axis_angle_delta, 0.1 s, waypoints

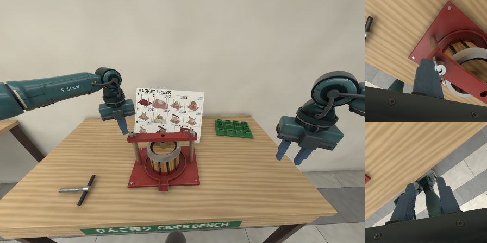R 365 -324 249, 0 -1 -100, -45 -89 1, 34. L 549 213 224, -2 -1 -100, 38 -93 0, 0. Base. Head -2 34. Camera 117 -4 553, 83 -3 -56, -4 -100 0

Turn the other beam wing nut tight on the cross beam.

right position: 0.1 0.1 0.0; rotation: 0.85 0.28 0.45 0.9
left position: 2.5 -1.9 -0.1; rotation: 0.09 -0.02 1.00 5.0
base: 0.0 0.0 0.0
head: -0.1 0.0
